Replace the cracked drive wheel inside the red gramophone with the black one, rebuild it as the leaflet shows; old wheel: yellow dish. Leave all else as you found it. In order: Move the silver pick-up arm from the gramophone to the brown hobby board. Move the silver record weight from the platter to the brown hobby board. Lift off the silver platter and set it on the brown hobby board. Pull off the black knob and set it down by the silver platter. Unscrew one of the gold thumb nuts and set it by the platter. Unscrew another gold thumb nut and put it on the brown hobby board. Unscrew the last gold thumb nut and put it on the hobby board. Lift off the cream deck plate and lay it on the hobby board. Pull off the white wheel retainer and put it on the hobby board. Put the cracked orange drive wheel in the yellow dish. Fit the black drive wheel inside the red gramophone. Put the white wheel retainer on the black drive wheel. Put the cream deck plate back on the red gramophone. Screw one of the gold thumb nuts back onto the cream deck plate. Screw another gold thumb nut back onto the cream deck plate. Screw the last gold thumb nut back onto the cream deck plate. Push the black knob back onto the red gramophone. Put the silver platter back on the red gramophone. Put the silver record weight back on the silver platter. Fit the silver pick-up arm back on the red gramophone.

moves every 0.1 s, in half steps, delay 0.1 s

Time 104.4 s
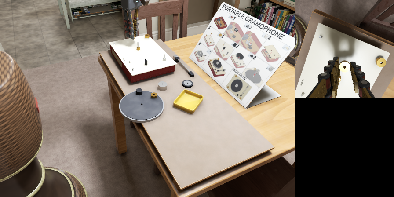C541 R483627516499600500570501571023e423496457

R577506500499588498500
R577508500501588498500
R576508498501588498500
R574510498499586498500
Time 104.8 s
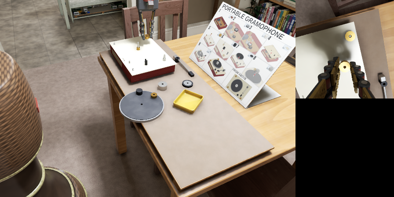C541 R499629517499600500599501514023e432506458

R572514499499586498500
R570516499499586498500
R566518499501582498500
R555520497501570498500
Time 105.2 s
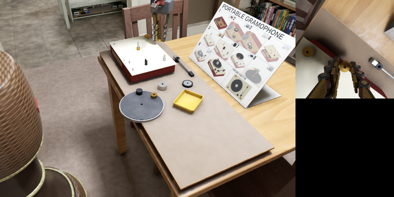C541 R515633518499600499588500452023e440519459

R541522497502556499500
R522528498502540499500
R510534497501524498500
R501544498499510498500
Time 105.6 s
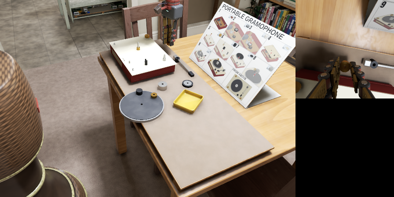C541 R525639518499600500560501420023e446532459

R499548498
R497542497
R497524497
hold
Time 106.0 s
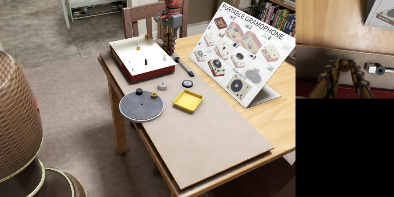C541 R526649518500600500556500417023e447540460

hold
hold
hold
R499498496500502500514
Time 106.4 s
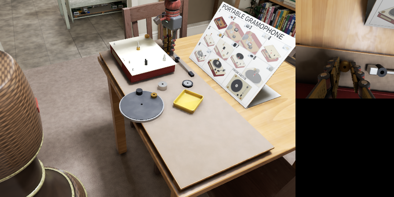C541 R525650518500600500556500417023e447540460

hold
hold
hold
hold
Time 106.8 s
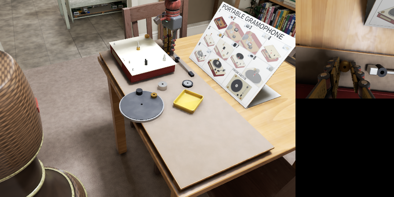C541 R526650518500600500556500417025e447540460

hold
hold
hold
hold
